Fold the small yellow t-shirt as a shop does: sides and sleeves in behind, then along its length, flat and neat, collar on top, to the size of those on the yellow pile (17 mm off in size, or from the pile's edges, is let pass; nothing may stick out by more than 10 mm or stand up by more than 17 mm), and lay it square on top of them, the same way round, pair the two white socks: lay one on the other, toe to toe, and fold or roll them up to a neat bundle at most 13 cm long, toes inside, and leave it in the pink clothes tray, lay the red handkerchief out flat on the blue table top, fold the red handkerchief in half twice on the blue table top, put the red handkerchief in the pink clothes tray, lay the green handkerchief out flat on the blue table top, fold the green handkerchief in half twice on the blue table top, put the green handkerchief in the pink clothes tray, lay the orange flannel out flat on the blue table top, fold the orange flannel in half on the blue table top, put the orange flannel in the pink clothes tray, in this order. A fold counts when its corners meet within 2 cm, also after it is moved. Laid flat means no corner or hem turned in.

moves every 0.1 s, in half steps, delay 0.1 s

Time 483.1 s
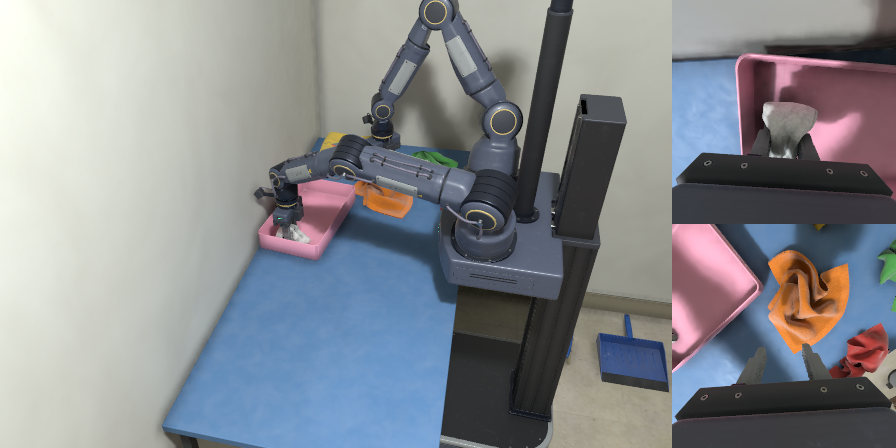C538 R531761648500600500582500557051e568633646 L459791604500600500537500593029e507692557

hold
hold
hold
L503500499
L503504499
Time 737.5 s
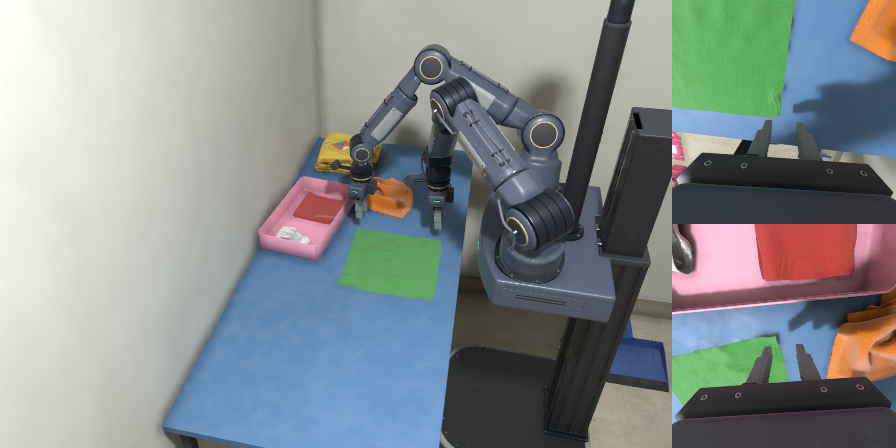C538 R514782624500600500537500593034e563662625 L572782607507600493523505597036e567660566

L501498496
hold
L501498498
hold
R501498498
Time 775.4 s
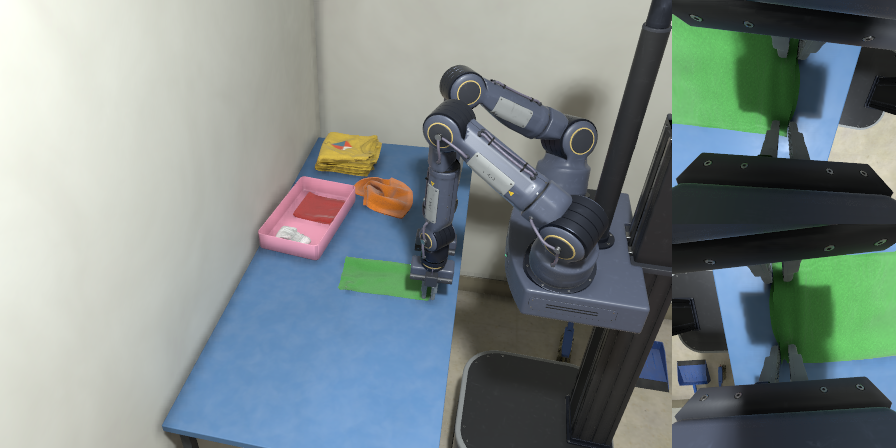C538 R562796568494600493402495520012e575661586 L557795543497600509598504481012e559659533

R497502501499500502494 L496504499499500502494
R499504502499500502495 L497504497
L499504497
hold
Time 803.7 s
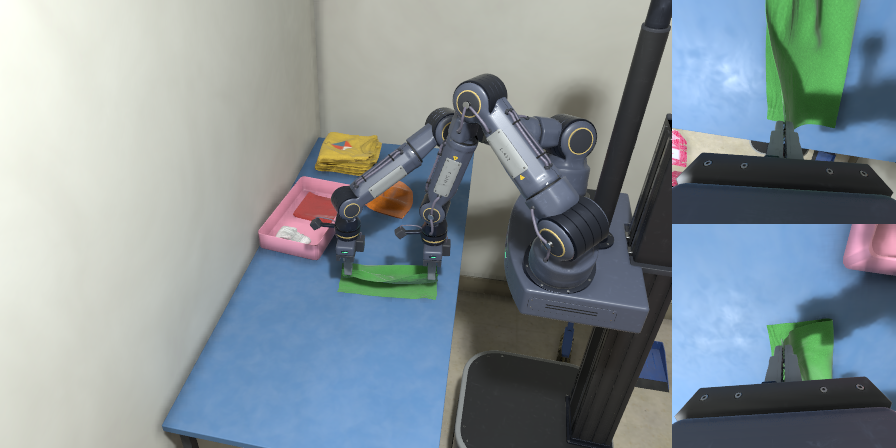C538 R503781557500600497516503599002e568681582 L560781550503600497515503599001e582647546

R509472541491500501500 L508474539491502501500
R511474544491500501500 L509476541491502501500
R511478544491502501500 L509480541491502501500
R510482546493502502500 L511484542491502501500
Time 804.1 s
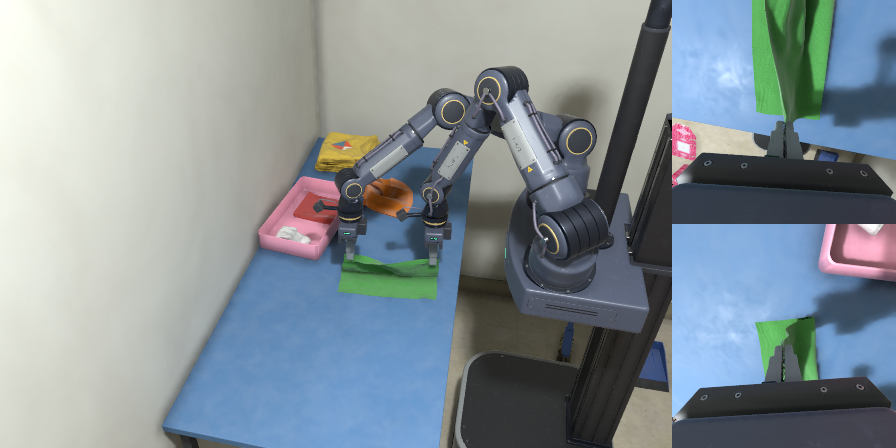C538 R505776567499600490517510598002e569674592 L561775559502600490516509598001e594647553

R508486545493502502500 L511488544493502502500
R510486546492502499500 L510488546493502502500
R509488547491502501500 L510490546491502501500
R511492548493502502500 L510494546491502501500
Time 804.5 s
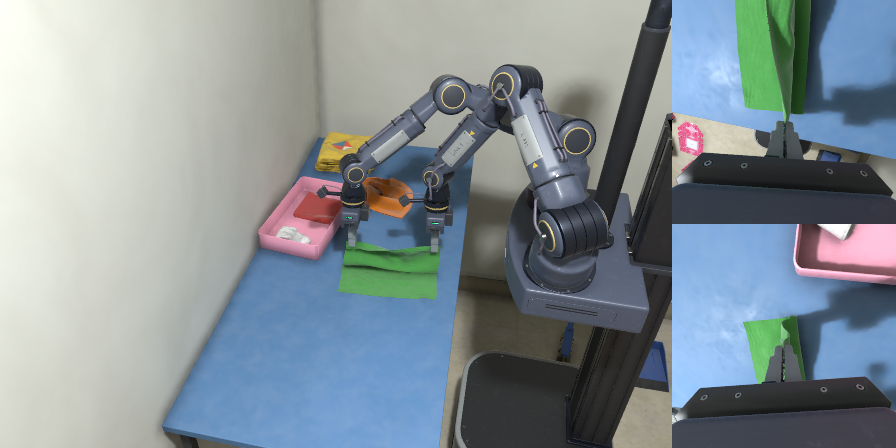C538 R506773576498599485518515597002e571670602 L563773569500599485518515597001e602650559

R511498548493502502500 L510498546493502502500
R510500546493502502500 L511500544493502502500
R509504547491502501500 L510504546493502502500
R510504546491502501500 L510506546493502502500
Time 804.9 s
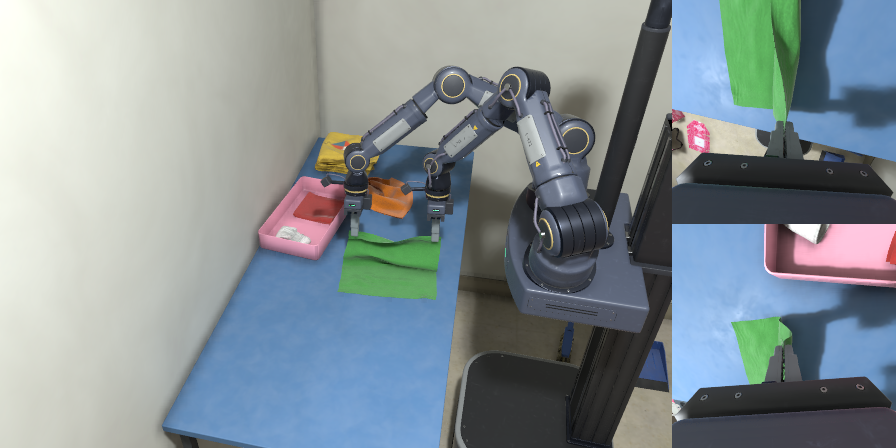C538 R508772587496598479519521596002e574669612 L565773579499598479519521596001e607655564

R510508546493502502500 L511508544493502502500
R511510544493502502500 L509510541493500502500
R511514544491502501500 L509514541491500501500e514546526
R509518543491502501500 L509518541491502501500
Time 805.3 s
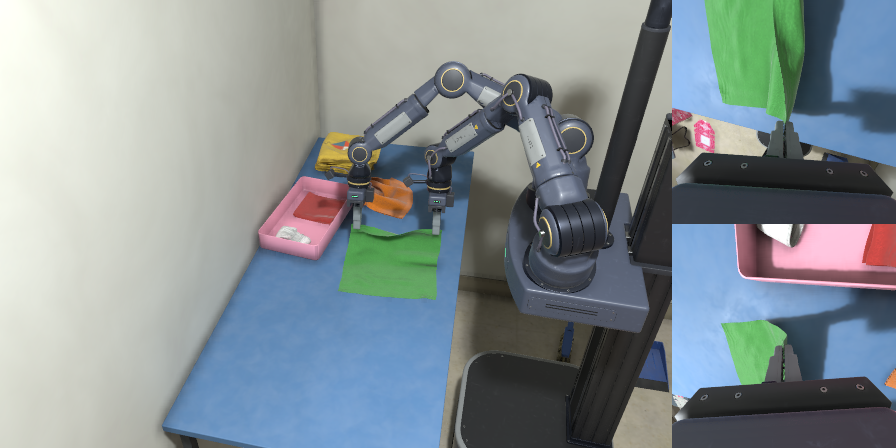C538 R510775597495596474520527594002e576671621 L567775588498596473519527594001e611663569

R509522543493500502500 L508522539493502502500
R508526539493500502500 L507526536493502502500
R507530534491502501500 L507530534491502501500
R508534532491502503500 L508532532491502503500
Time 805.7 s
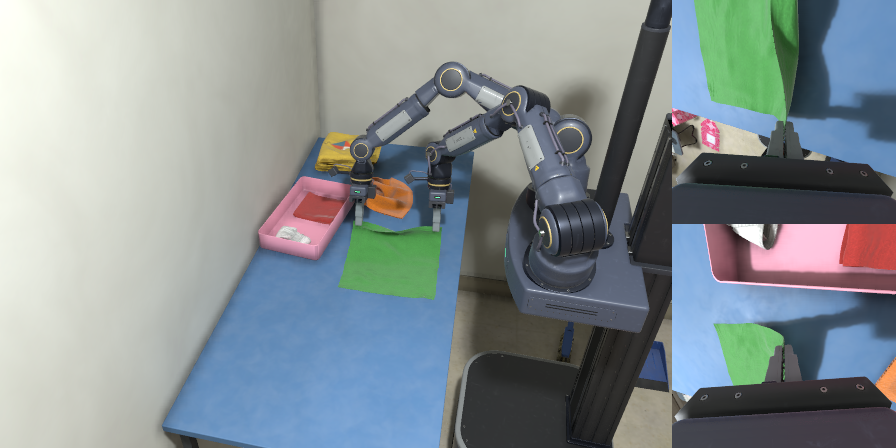C538 R512780606494594468520533592002e578677629 L569780597496594467520533592001e612674574

R507536528492502504500 L506536525493500502500
R508538522493502502500 L504538518495500503500
R503540516 L504540514
R502540511 L502538511497502501500
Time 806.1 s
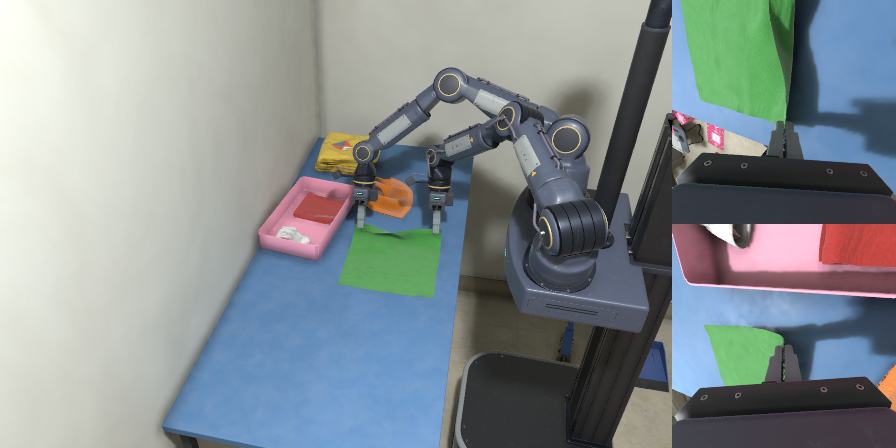C538 R513788612492592462521539590002e579685634 L570788603494592462520538590001e611686577

R503532505 L503530505
R504522501499500502500 L502522501
R503510499 L502510501
hold
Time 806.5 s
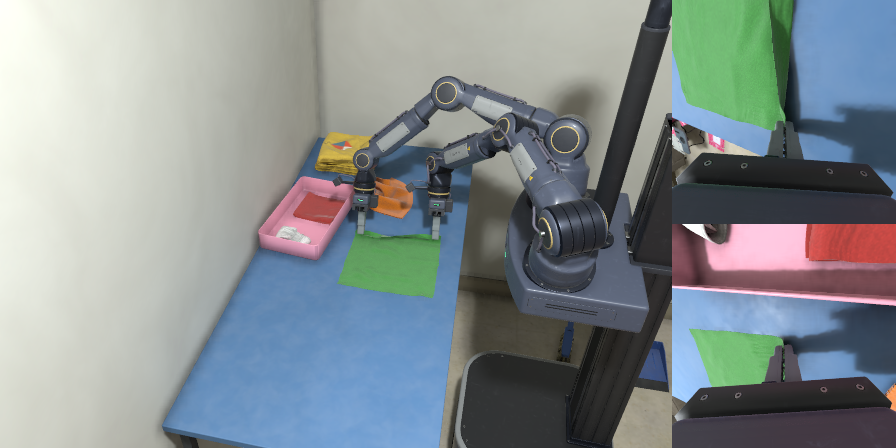C538 R513795613491592462521539590002e578689635 L570794604494592461521539590001e610691577

hold
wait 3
R499498497 L499498496
hold
hold
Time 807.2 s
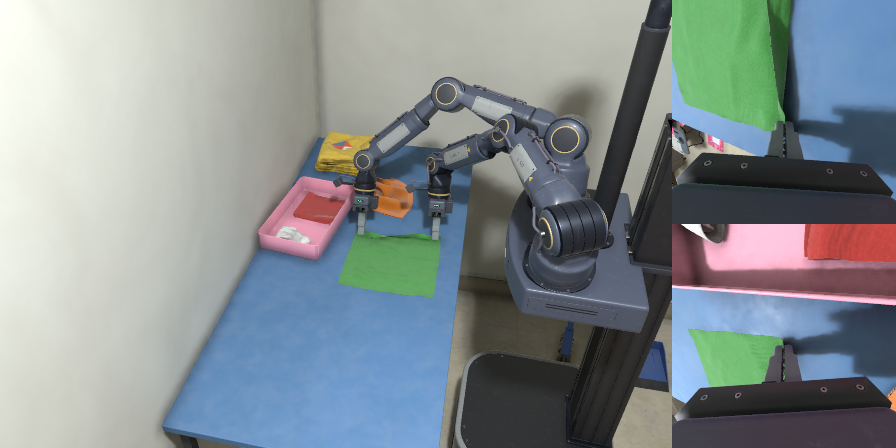C538 R513795613491592462521539590002e578689635 L570794604494592461521539590001e610691577

hold
R503494499500500500510
R502490501501500498517
R501486503505500497500
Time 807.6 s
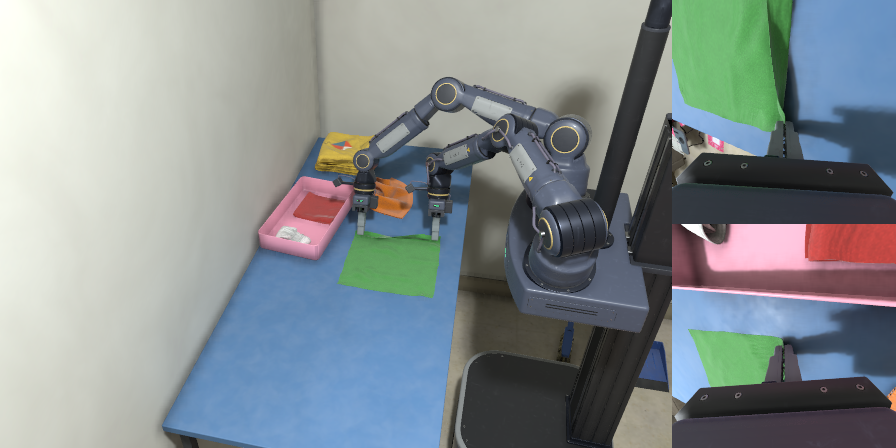C538 R513794613491592462521539590009e578689635 L570794604494592461521539590001e610691577

R501486503511500498519
R503484497518500496500
R502484494523500495500
R499488496516500497500e494486481
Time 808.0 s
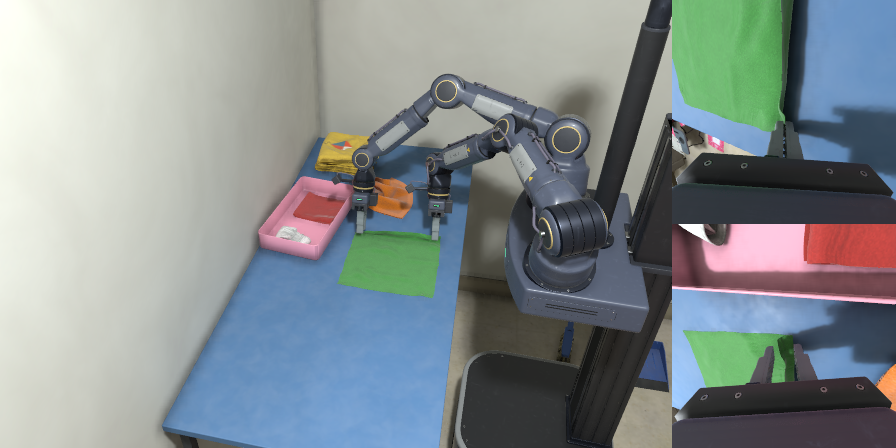C538 R513791613494596473522528593028e576683629 L570794604494592461521539590001e610691577

Re502506507
R502500501503500499503e507512517
R501494496507500498500e499500497
R501488492514500496500e496488482 L501500496
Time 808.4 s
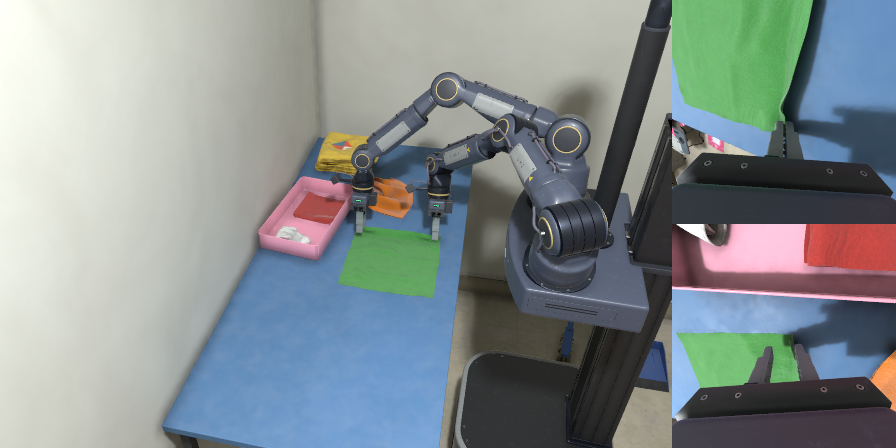C538 R513790614495597478523523595031e576683630 L570794604494592461521539590001e610691577

R501488490513500498500e494494487
Re503506509
hold
R501494496504500499497e497506501
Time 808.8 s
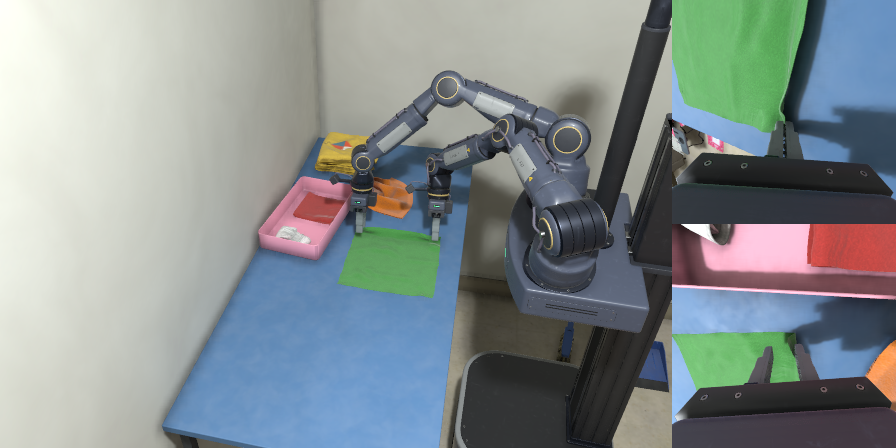C538 R513789613496598483523517596031e576682630 L570794604494592461521539590001e610691577

R501488492509500497497e492496485
R499488491509500497500e497498491
R499494496504500499500e500510506
Re505514516
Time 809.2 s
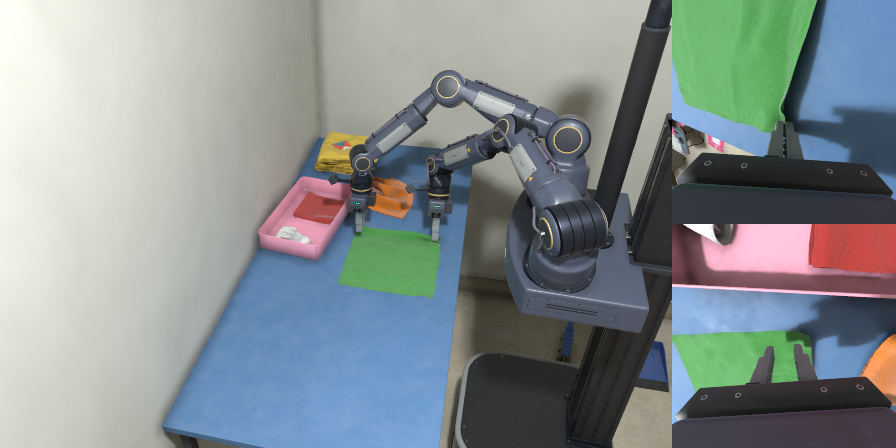C538 R513788612498599488523512597028e576682629 L570794604494592461521539590001e610691577

R502496494503500499500e501512509
R501490490509502499500e496502494
R502490488511502499500e495498490 L501498496
Re499508504
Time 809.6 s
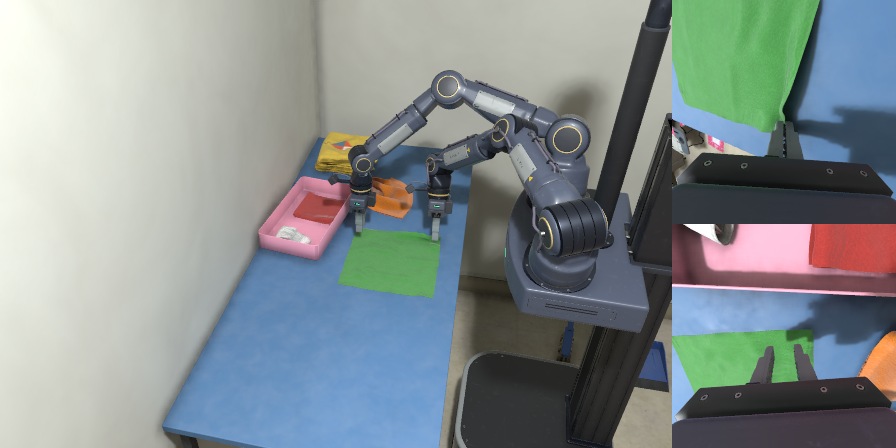C538 R513787610498600493524507597028e576682629 L570794604494592461521539590001e610691577

Re502516513
R501498498503500499497
R501492490507500498500
R500490487509500499500
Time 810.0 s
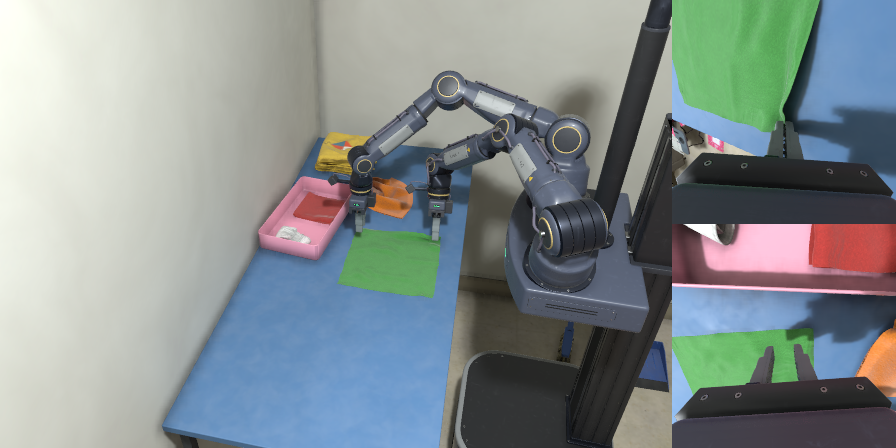C538 R513786610499600496524505597028e576683629 L570794604494592461521539590001e610691577

R501494492e496508499
R503498497501500498500e503520516
R503498499501500498500e502520513
R501496496503500499500e499504497
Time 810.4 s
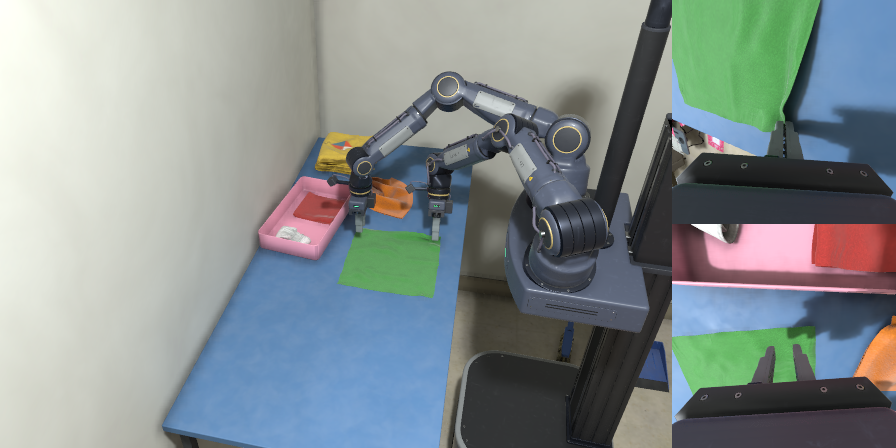C538 R513785609500600498524502597025e576685630 L570794604494592461521539590001e610691577

R501494492504500499500
hold
hold
hold
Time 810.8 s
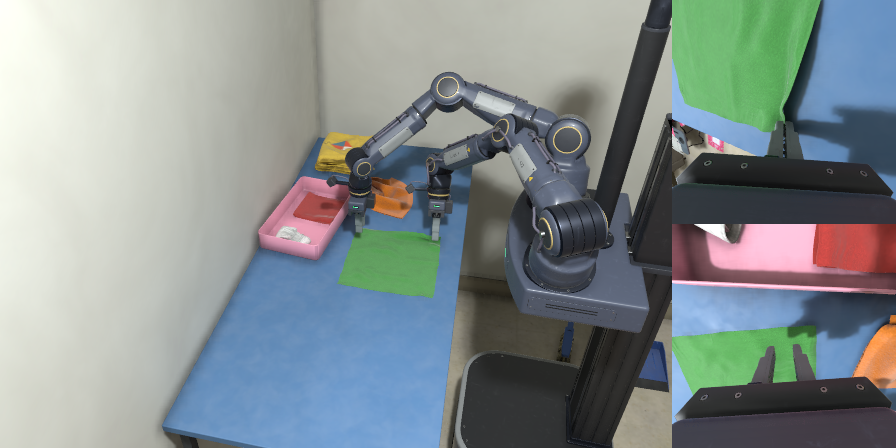C538 R513785608501600500524500597025e576684629 L570794604494592461521539590001e610691577

hold
R500498494 L502498501500500500510
R499496489500502500503 L503496505500500500516
R498496482 L502494507504500499500
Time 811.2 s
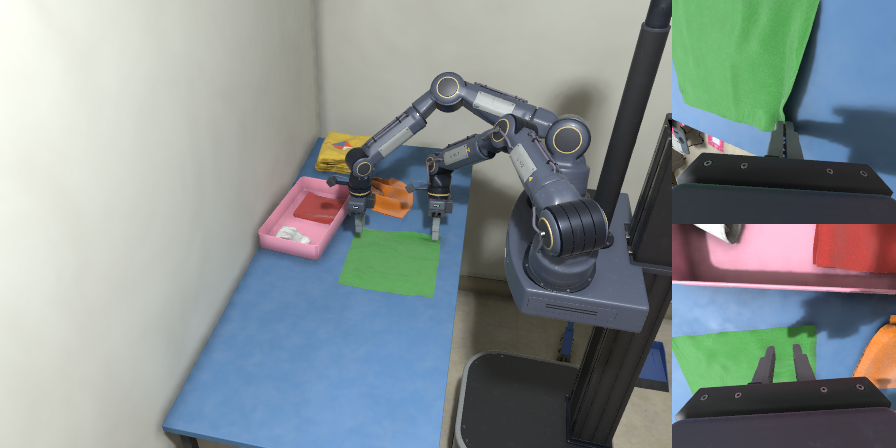C538 R513785607501600500525500597025e575684628 L570794604494592461521539590001e610691577

R495494477500502500504 L503492505509500497521
R494494473 L501484503518500496500
R494496473 L501478498525500494500
R494496473 L502476494527500494500
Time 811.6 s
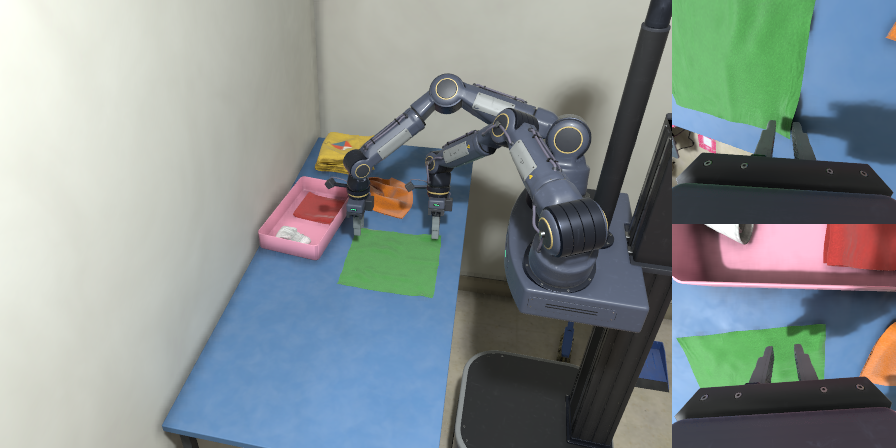C538 R511784603501600500526500597029e574684625 L570791605497596473522527594022e609682576

R495496471 L501480492523500495504
R495496471 L499480491518502496500
R494498473502500501503 L499482489514502496500e490466486
R493496472 L499482489513502498500
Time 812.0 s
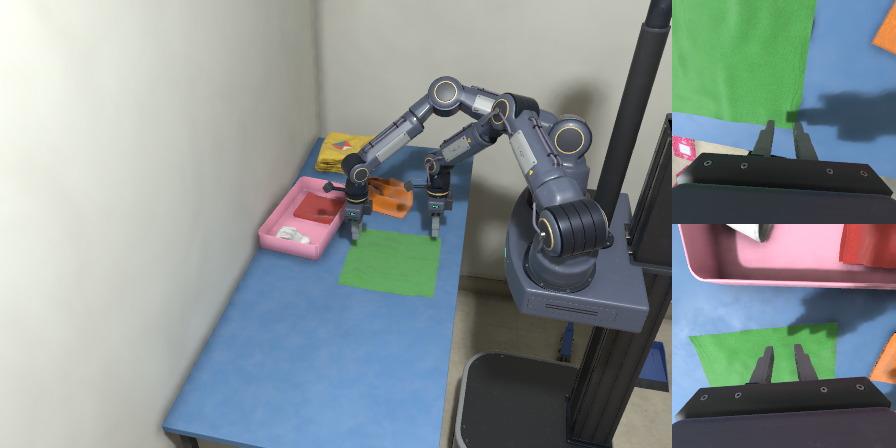C538 R510784597501600500526500597029e572684621 L570788604500599487523513596026e606672572

R494496473 L498484487513502498503
R494498473 L499486485513502498500
R496500475 L499488483511502498500
R496498482 L500490487509500497500
